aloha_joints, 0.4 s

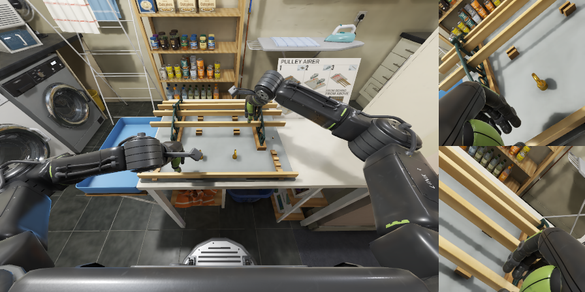R joints 80 31 -76 87 52 -77 54, 607 -128 136, -2 -1 -100, 100 2 -2, 19, tips 15 30 125, 21 64 126, 4 64 126, -13 64 122, -27 66 109. L joints 62 47 -69 140 41 -100 80, 380 140 107, -2 -1 -100, -100 -1 2, 18, tips 15 -30 125, 21 -63 125, 4 -63 125, -13 -64 122, -28 -66 109. Torso joints 402. Base. Head 0 50. Camera 101 1 546, 64 0 -77, 0 -100 0
[1.080, 0.819, -1.198, 2.438, 0.719, -1.751, 1.403, 0.19, 0.015, -0.030, 0.125, 0.021, -0.063, 0.125, 0.004, -0.063, 0.125, -0.013, -0.064, 0.122, -0.028, -0.066, 0.109, 1.401, 0.547, -1.330, 1.517, 0.914, -1.337, 0.944, 0.20, 0.015, 0.030, 0.125, 0.021, 0.064, 0.126, 0.004, 0.064, 0.126, -0.013, 0.064, 0.122, -0.027, 0.066, 0.109, 0.402, 0.000, 0.000, 0.000, -0.001, 0.870]

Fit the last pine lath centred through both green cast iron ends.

[1.081, 0.819, -1.197, 2.438, 0.722, -1.752, 1.403, 0.19, 0.015, -0.030, 0.125, 0.021, -0.063, 0.125, 0.004, -0.064, 0.125, -0.013, -0.064, 0.122, -0.028, -0.066, 0.110, 1.360, 0.695, -1.321, 1.925, 0.883, -1.487, 1.156, 0.19, 0.015, 0.031, 0.125, 0.021, 0.064, 0.126, 0.004, 0.063, 0.126, -0.013, 0.063, 0.122, -0.027, 0.066, 0.109, 0.401, 0.000, 0.000, 0.000, 0.000, 0.870]
